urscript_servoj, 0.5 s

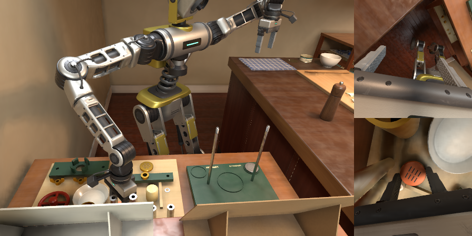R joints 67 88 -103 93 -104 55 -75, 307 -544 29, -1 -15 -99, -100 4 0, 53. L joints 137 63 -103 119 -57 105 -122, 318 256 411, 0 0 -100, 0 -100 0, 110. Torso joints 430. Base. Camera 775 -802 703, -57 63 -54, 72 69 5
servoj([1.1683, 1.5334, -1.8049, 1.6268, -1.8147, 0.9675, -1.3078]) # right
rq_move(132) # right
servoj([2.3947, 1.1037, -1.7987, 2.0711, -0.9980, 1.8400, -2.1359]) # left
rq_move(0) # left
set_torso([0.430])
set_base([0.000, 0.000, 0.0000])

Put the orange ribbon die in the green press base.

servoj([1.2186, 1.6657, -1.6946, 1.9909, -1.9028, 1.1652, -1.2892]) # right
rq_move(146) # right
set_base([0.000, 0.000, -0.0003])
